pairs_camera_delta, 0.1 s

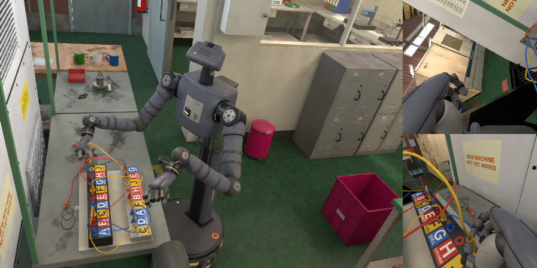R -560 139 1691, 42 90 8, -59 34 -73, 2, tips 18 35 107, 18 58 108, 6 46 63, -11 44 55, -22 42 51. L -175 282 1309, -4 100 1, 68 2 73, 35, tips 15 -12 111, 15 -81 112, 7 -44 74, -10 -40 66, -21 -39 59. Base. Camera 1237, 14 -82 -55

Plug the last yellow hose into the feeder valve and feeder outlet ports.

R: position x=+3 y=+10 z=+8 rotation rx=-0.2 ry=-0.2 rz=-2.6 grip=-2 thumb thumb_x=+1 thumb_y=+11 thumb_z=-6 index index_x=+2 index_y=-11 index_z=-6 middle middle_x=+0 middle_y=+0 middle_z=-1 ring ring_x=+0 ring_y=+0 ring_z=+0 little little_x=+0 little_y=+0 little_z=+0 | L: position x=+0 y=+0 z=+0 grip=+1 thumb thumb_x=+0 thumb_y=+1 thumb_z=+0 index index_x=+0 index_y=+0 index_z=+0 middle middle_x=+0 middle_y=+0 middle_z=+0 ring ring_x=+0 ring_y=+0 ring_z=+0 little little_x=+0 little_y=+0 little_z=+0 | base forward=+0 left=+0 turn_left=+0.0
